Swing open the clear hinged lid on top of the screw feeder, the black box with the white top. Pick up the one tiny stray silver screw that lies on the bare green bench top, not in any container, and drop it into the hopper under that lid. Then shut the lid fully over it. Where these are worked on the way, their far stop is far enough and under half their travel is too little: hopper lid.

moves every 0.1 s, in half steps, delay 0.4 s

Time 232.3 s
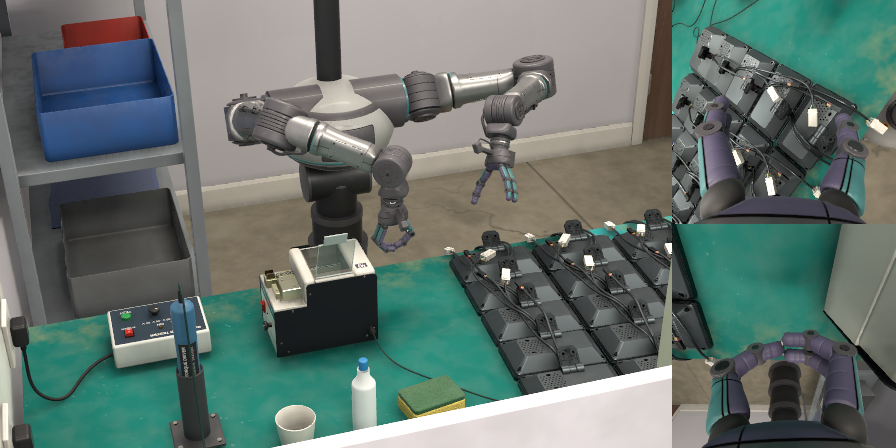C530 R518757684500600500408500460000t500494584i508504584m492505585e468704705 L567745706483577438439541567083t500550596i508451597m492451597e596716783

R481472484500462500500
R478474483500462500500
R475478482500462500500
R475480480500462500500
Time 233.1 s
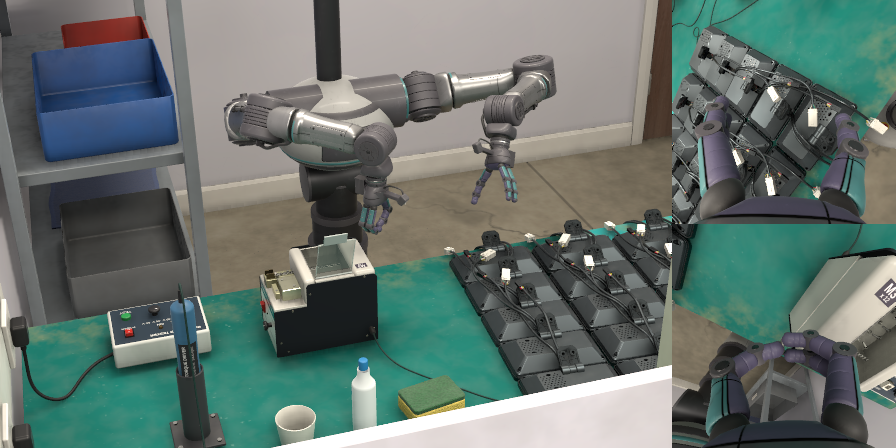C530 R510744677500600500447500415000t500494584i508504584m492505585e461701705 L567745706483577438439541567083t500550596i508451597m492451597e596716783

R464498476498462501500
R463500474500462500500
R463500474501462502500
R463502474500462500500
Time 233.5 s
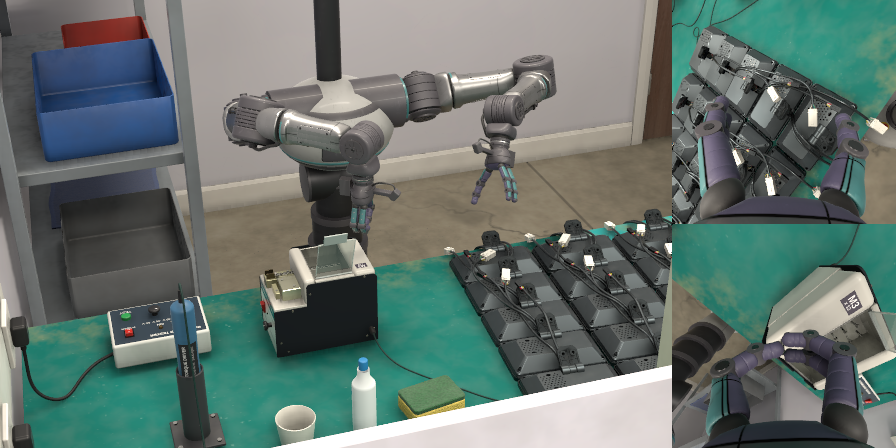C530 R505741673500600500470500405000t500494584i508504584m492505585e458701704 L567745706483577438439541567083t500550596i508451597m492451597e596716783

R464504476500464500500
R465510478500466500500
R474522483500472500500
R481532486500480500500
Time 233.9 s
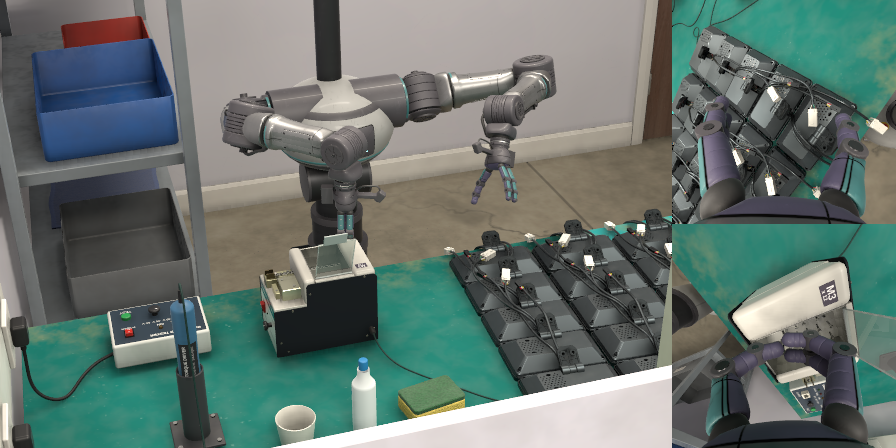C530 R496741667500600500501500400000t500494584i508504584m492505585e453703702 L567745706483577438439541568083t500550596i508451597m492451597e596716783

R488540492500488500500
R495544498
R500538500
R500524500
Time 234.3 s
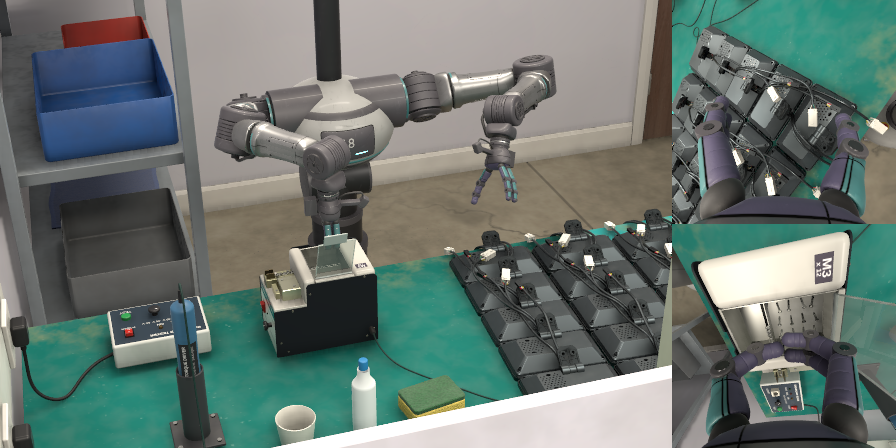C530 R490745662500600500523500403000t500494584i508504584m492505585e450706701 L567745706483577438439541568083t500550596i508451597m492451597e596716783

R500512500
hold
hold
hold
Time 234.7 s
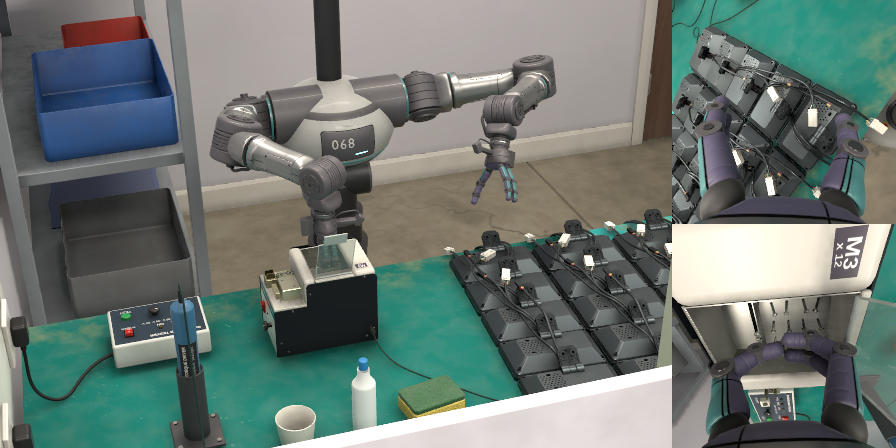C530 R489753662500600500527500404000t500494584i508504584m492505585e448709700 L567745706483577438439541567083t500550596i508451597m492451597e596716783

Rt500501499i500498499m500498499
Rt500501500i500499500m500499500
Rt500499500i500501500m500501500
hold
Rt500498500i500502500m500502500
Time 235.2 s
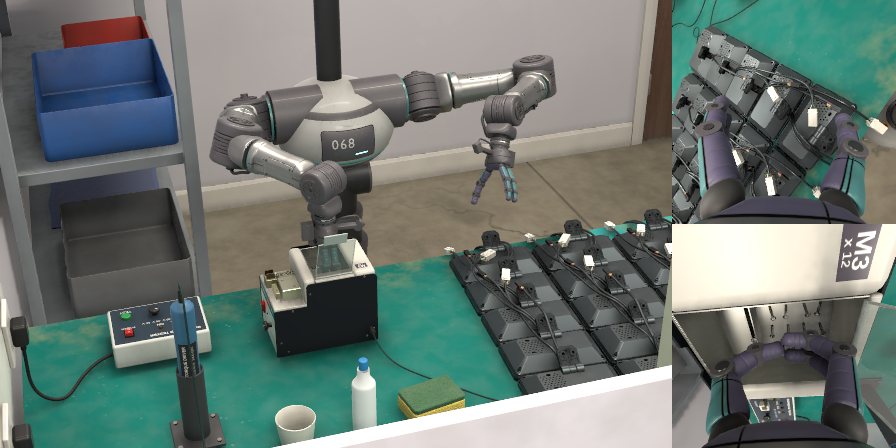C530 R489754662500600500527500404000t500494584i508504584m492505585e448710700 L567745706483577438439541568083t500550596i508451597m492451597e596716783

Rt500497500i500504500m500504500
Rt500493500i500507500m500507500
Rt500491500i500510500m500510500
Rt500489500i500512500m500511500
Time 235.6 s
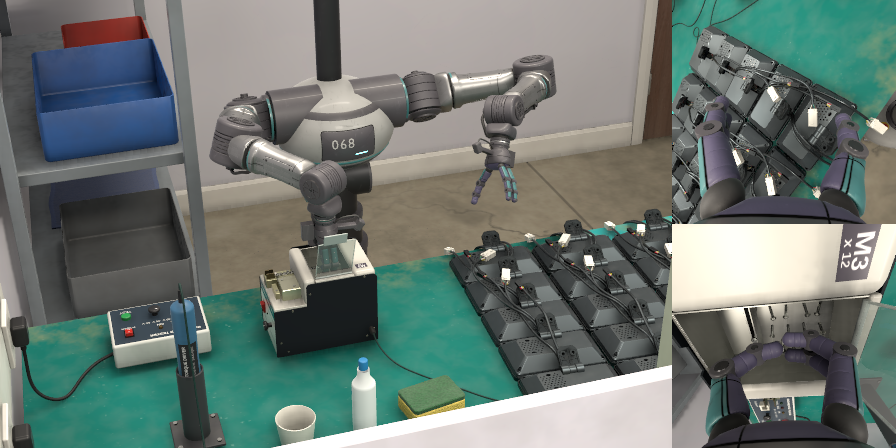C530 R489754662500600500527500404001t500493584i508505585m492505585e448710700 L567745706483577438439541568083t500550596i508451597m492451597e596716783

Rt500491501i500510500m500510500
hold
hold
Rt500499500
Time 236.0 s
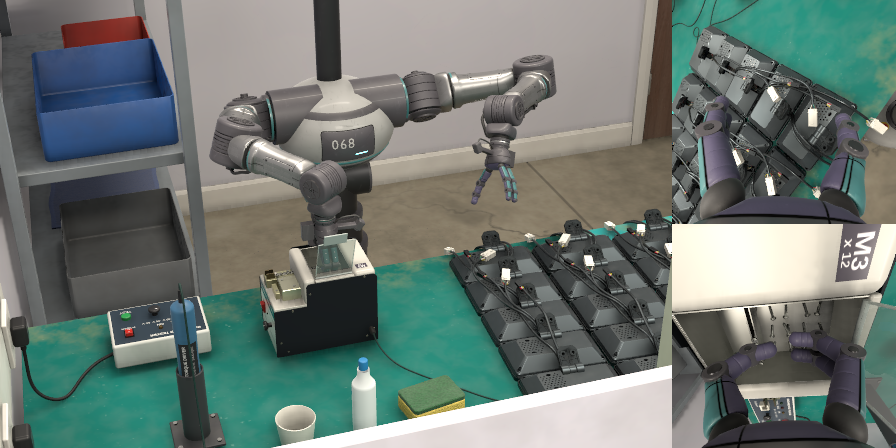C530 R489754662500600500527500404016t500486584i508513585m492513585e448710700 L567745706483577438439541568083t500550596i508451597m492451597e596716783

Rt500500499
hold
hold
hold
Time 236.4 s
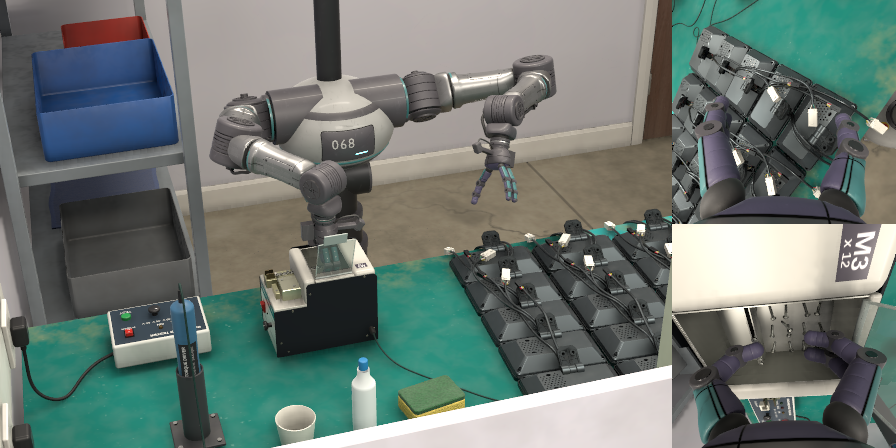C530 R489754662500600500527500404031t500478585i508521585m492521585e448710700 L567745706483577438439541568083t500550596i508451597m492451597e596716783

hold
R501492502498500501500
R501482502496500500500
R502466499493500499500
R502454495490500496500
R505446487481500495500e496466510
R506444478474500493500
R509446470468500491500
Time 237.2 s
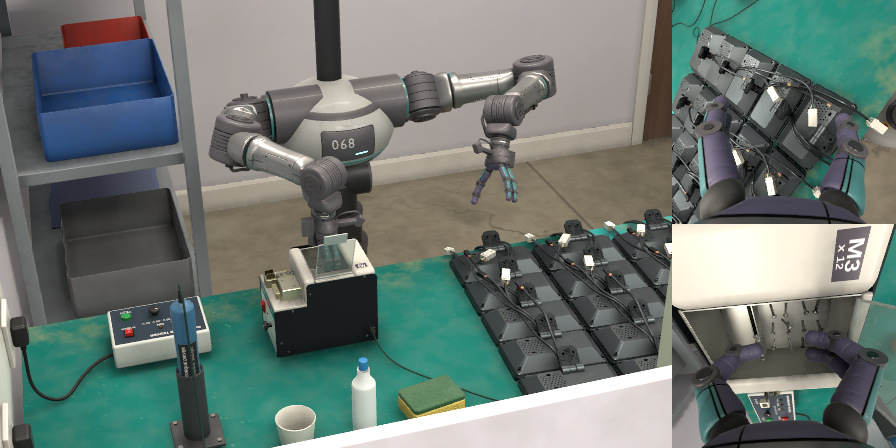C530 R489750662500600497527497404031t500478584i508521585m492521585e448707700 L567745706483577438439541568083t500550596i508451597m492451597e596716783

R510450466466500490500
R510450466466500490500
R510452466466500490500
R510454466467500492500
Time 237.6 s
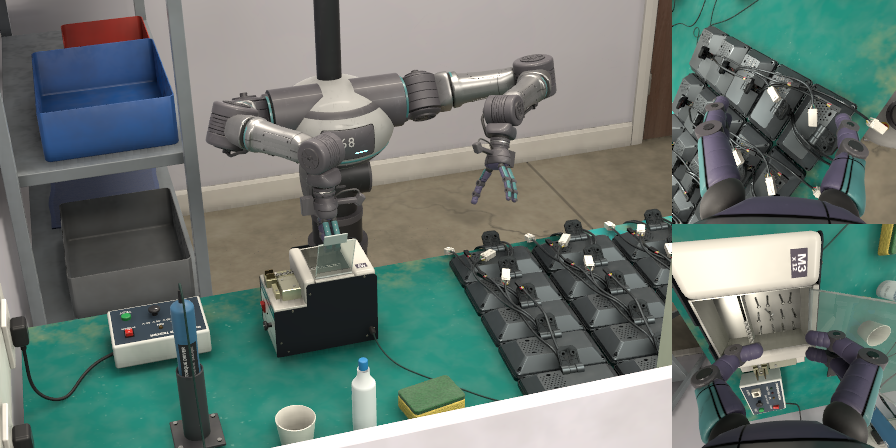C530 R490740658504598483526482405031t500478584i508521585m492521585e447702702 L567745706483577438439541567083t500550596i508451597m492451597e596716783

R509460464471500492500
R511480459478500494500
R512504454485500495500
R508526471
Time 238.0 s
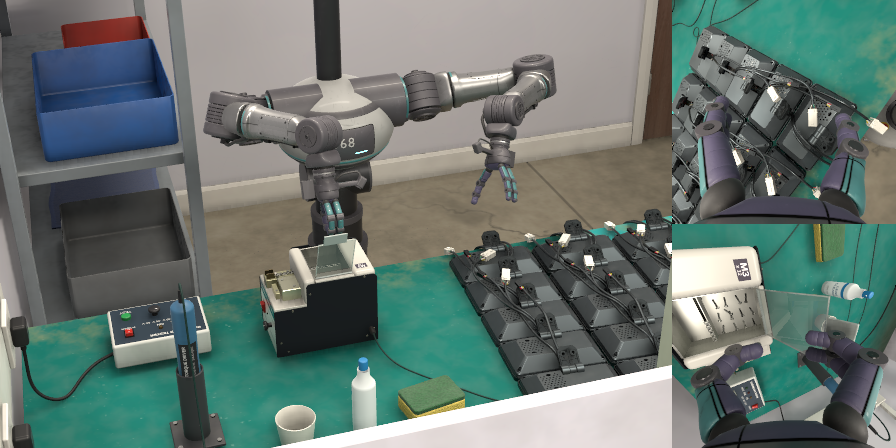C530 R493728649512589456524455414031t500478584i508521585m492521585e446698704 L567745706483577438439541567083t500550596i508451597m492451597e596716783

R500536496
R493528520498500501500
R489514537497500499500
R487502548495500498500
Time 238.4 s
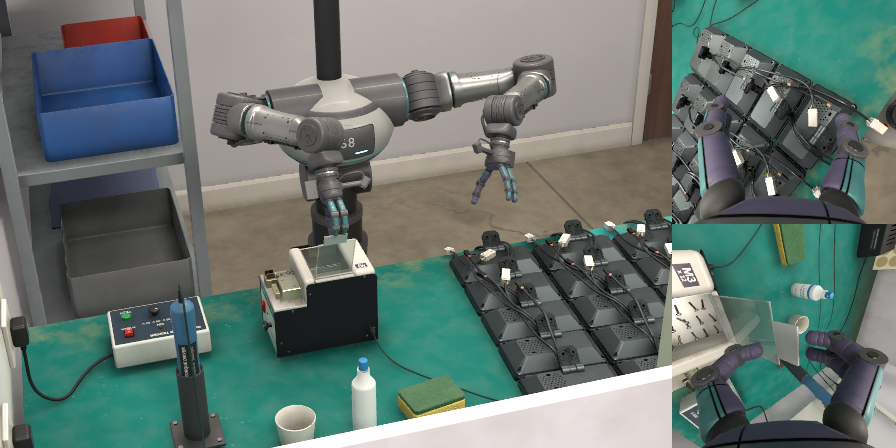C530 R495727641515583446522444420031t500478584i508521585m492521585e449699704 L567745706483577438439541567083t500550596i508451597m492451597e596716783

R484494556492500497500
R484498561488500496500
R485506558483500496500
R492514544483500496500
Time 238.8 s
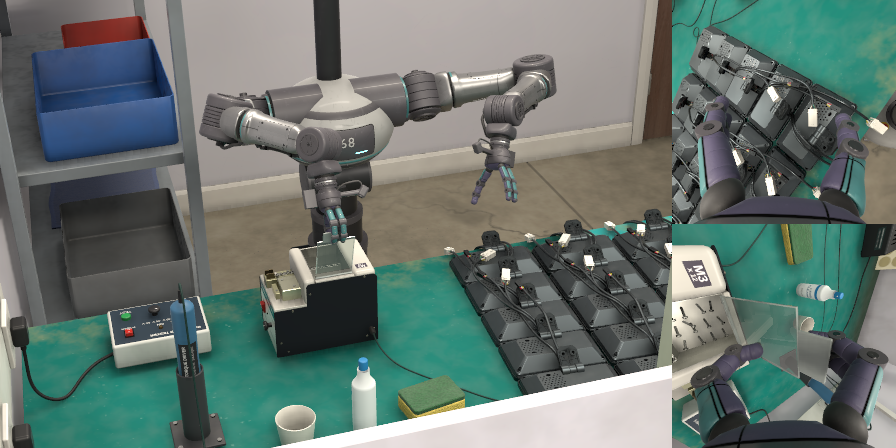C530 R493732646515582445522443421031t500478584i508521585m492521585e444699703 L567745706483577438439541568083t500550596i508451597m492451597e596716783

R499518529483500496500
R503514514488498496500
R502508506492498497500
R501504502
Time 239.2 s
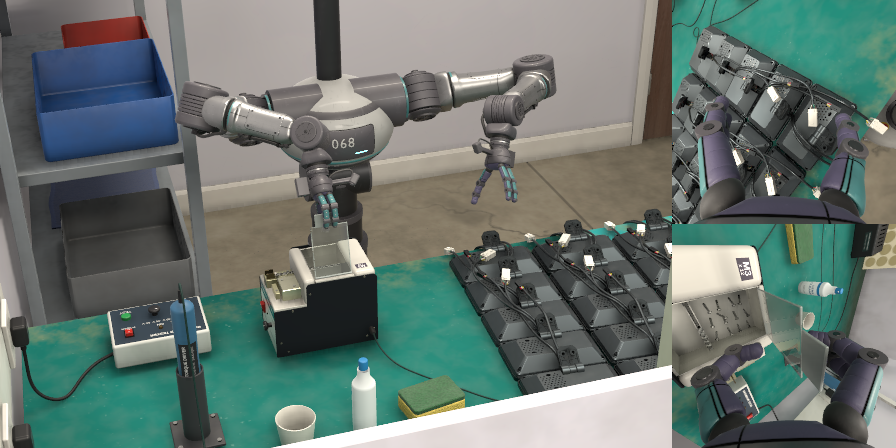C530 R490733659518574435520433428031t500478584i508521585m492521585e432695708 L567745706483577438439541567083t500550596i508451597m492451597e596716783

R501502502
hold
hold
R502498499498500501500t500498500i500502500m500501500
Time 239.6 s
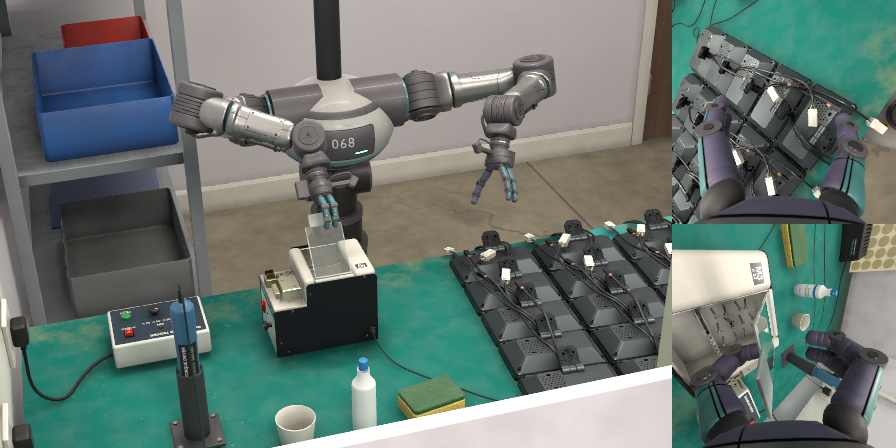C530 R491735660520569431519428433031t500478584i508521585m492521585e431695708 L567745706483577438439541568083t500550596i508451597m492451597e596716783

R504496500496500500500t500495500i500505500m500505500
R506494504493500499500t500492500i500508501m500508501
R508494510492500497500t500489504i500511504m500511504
R507494517490500496500t500488508i500510507m500512507
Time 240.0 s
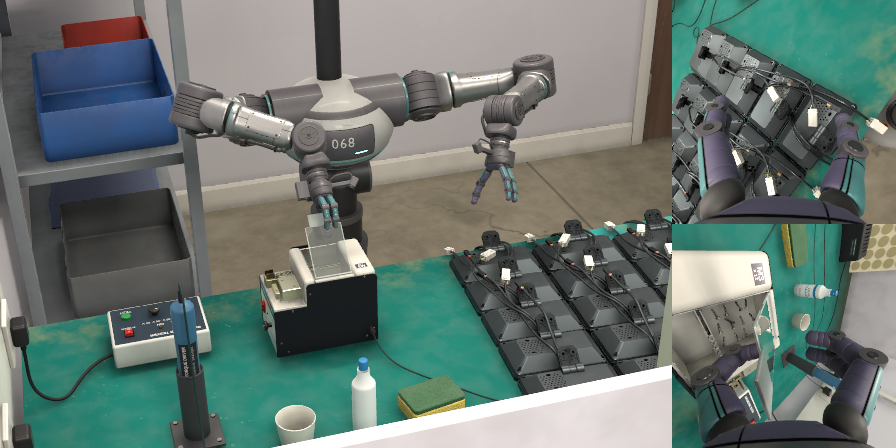C530 R491735661520569431519428433031t500478584i508521585m492521585e431695708 L567745706483577438439541567083t500550596i508451597m492451597e596716783

R506494519488500496500t500488510i500512509m500511509
R506498515490500497500t500490508i500509508m500509508
R508502510493500499500t500490505i500510505m500510505
R506510509495500498500t500491502i500508503m500508503
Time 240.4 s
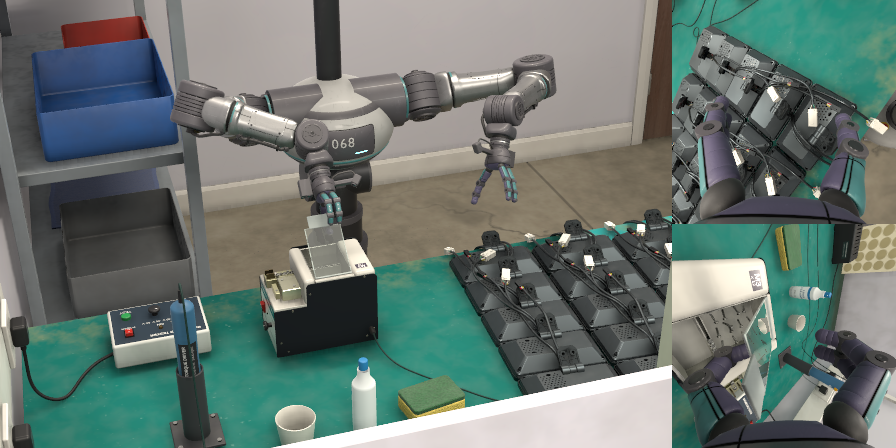C530 R492734662521565427518424437050t500469586i508530587m492530588e431695708 L567745706483577438439541567083t500550596i508451597m492451597e596716783

R503516507496500500500i500507501m500507501
R499522509t500497500m500503500
R499524509
R497524510
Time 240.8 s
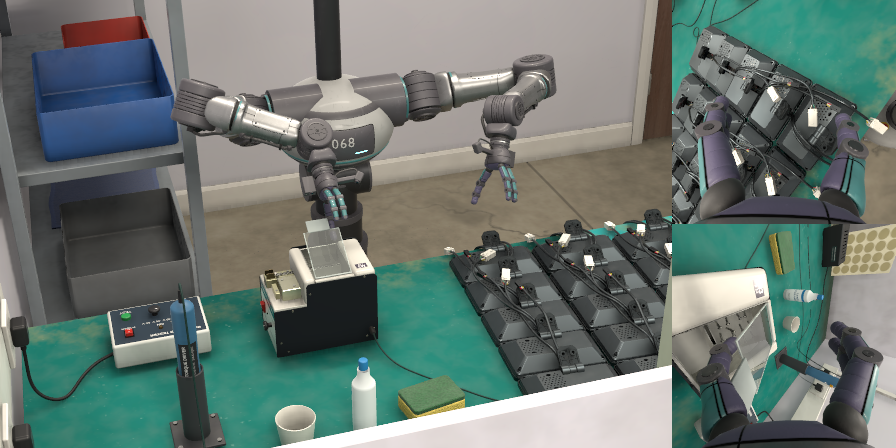C530 R494734665522560423516420443078t500455596i508544596m492544596e432694709 L567745706483577438439541567083t500550596i508451597m492451597e596716783

R497520510
R497516508
R497512508
R497508508
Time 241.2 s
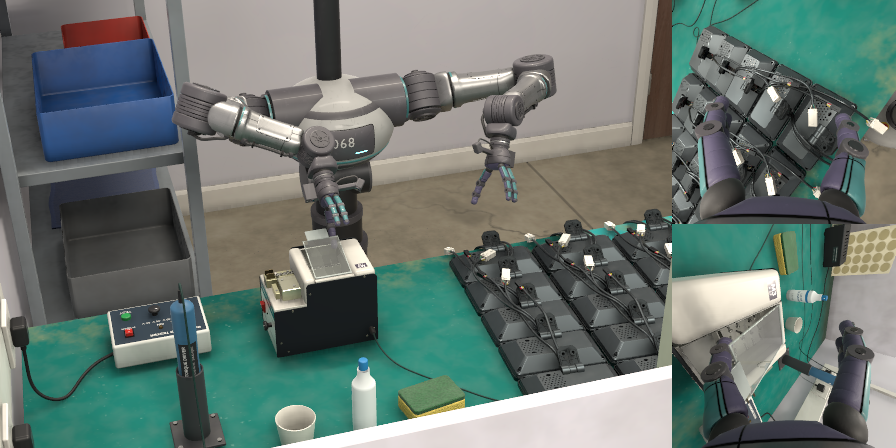C530 R494739666522559422516419444083t500450596i508549597m492549597e432696707 L567745706483577438439541567083t500550596i508451597m492451597e596716783

R498504505
R500500504
R498496505
R499492507
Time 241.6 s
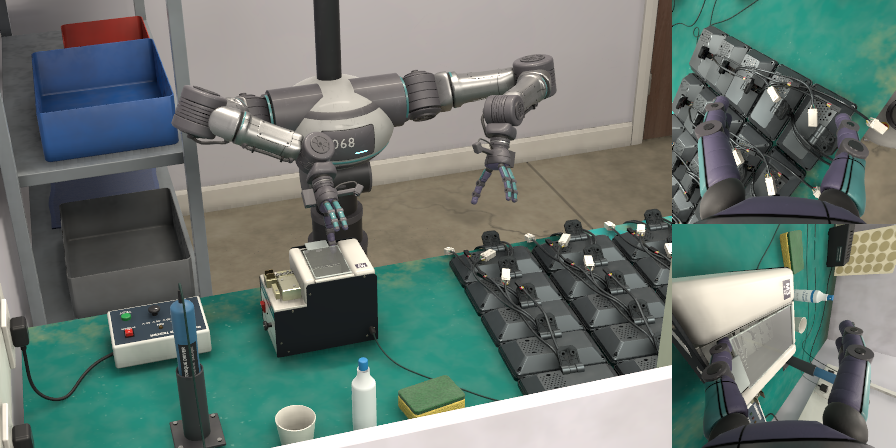C530 R493742668522559422516419444083t500450596i508549597m492549597e432697707 L567745706483577438439541567083t500550596i508451597m492451597e596716783

R497486510
R495478515
R495470519
R493460525504500500500
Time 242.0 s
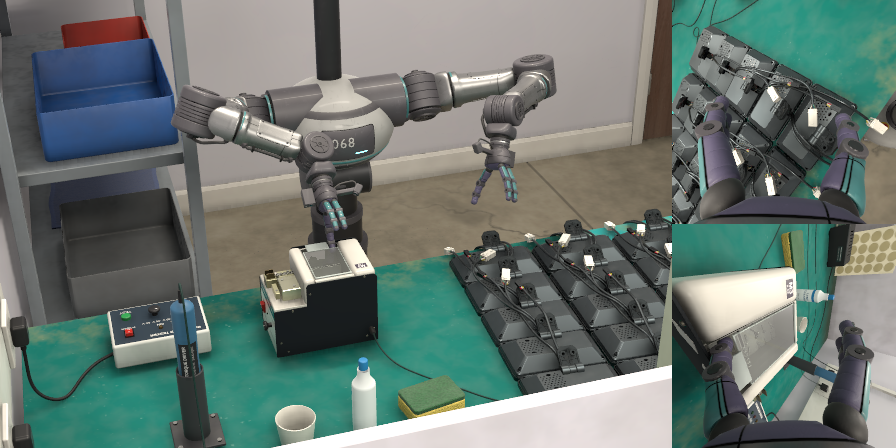C530 R493742669522559422516419444083t500450596i508549597m492549597e432697707 L567745706483577438439541568083t500550596i508451597m492451597e596716783

R492450529509500501500
R492444533512500504500
R491444532515500505500
R492450527515502505500
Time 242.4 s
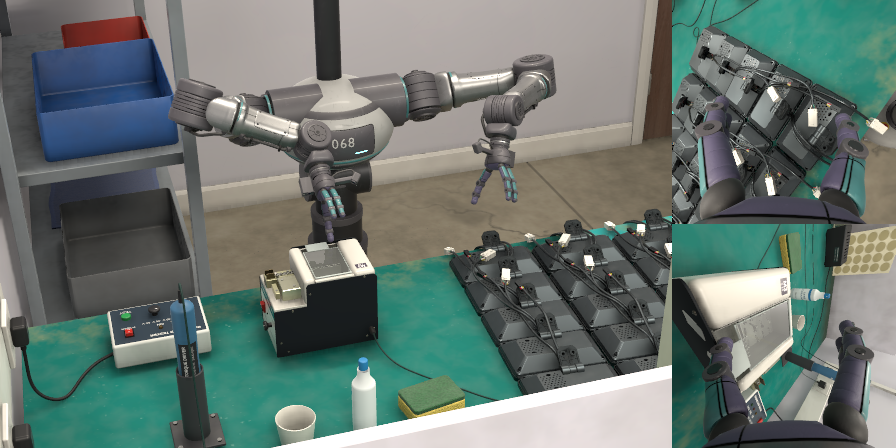C530 R492735673522560423516420443083t500450596i508549597m492549597e430693710 L567745706483577438439541568083t500550596i508451597m492451597e596716783

R495458524515500505500
R496472517512500502500
R497482510507500501500
hold
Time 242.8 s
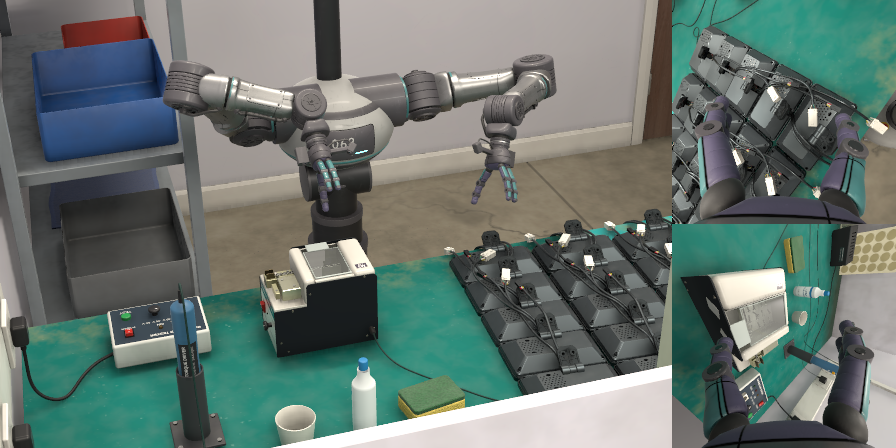C530 R490725679520567428518425436083t500450596i508549597m492549597e427688715 L567745706483577438439541567083t500550596i508451597m492451597e596716783

hold
hold
hold
hold
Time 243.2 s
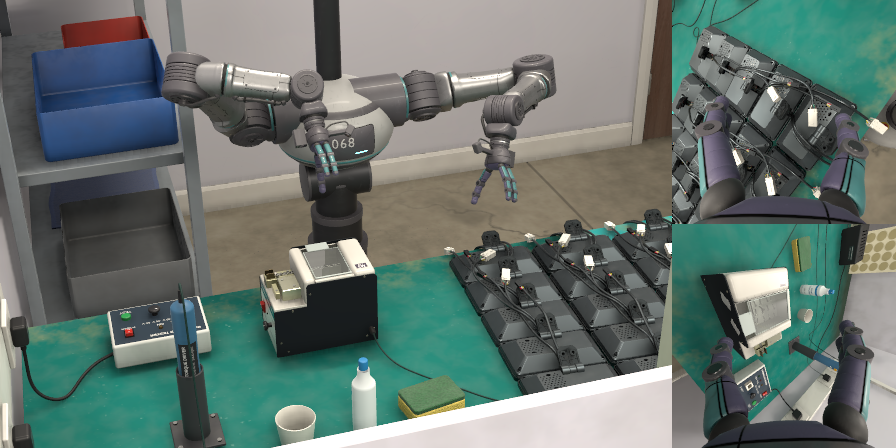C530 R489720683519572433520431431083t500450596i508549597m492549597e426685718 L567745706483577438439541568083t500550596i508451597m492451597e596716783

hold
hold
hold
hold
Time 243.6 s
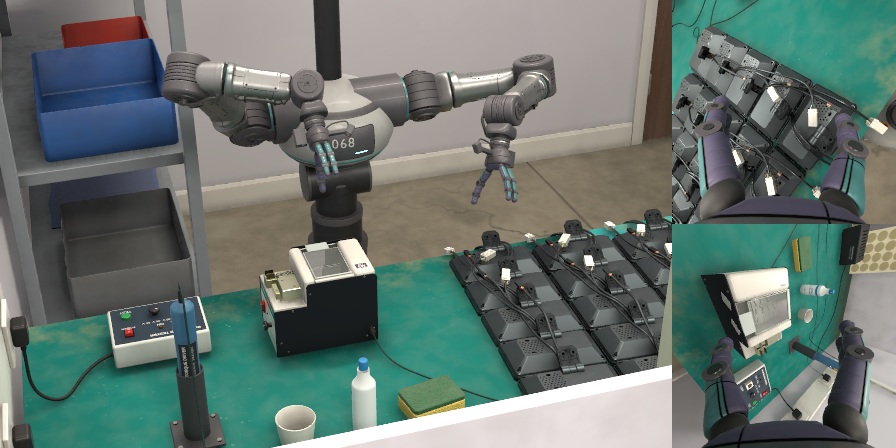C530 R489720683519572433520431431083t500450596i508549597m492549597e426685718 L567745706483577438439541567083t500550596i508451597m492451597e596716783

hold
hold
hold
hold
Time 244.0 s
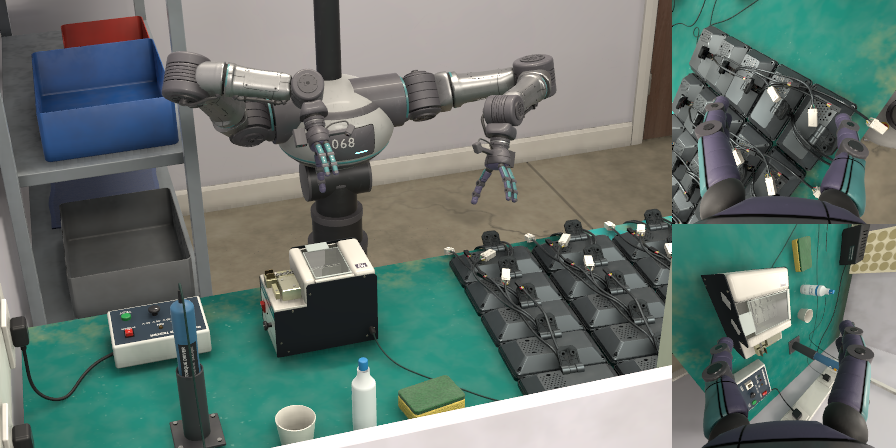C530 R489720683519572433520431431083t500450596i508549597m492549597e426685718 L567745706483577438439541567083t500550596i508451597m492451597e596716783

done
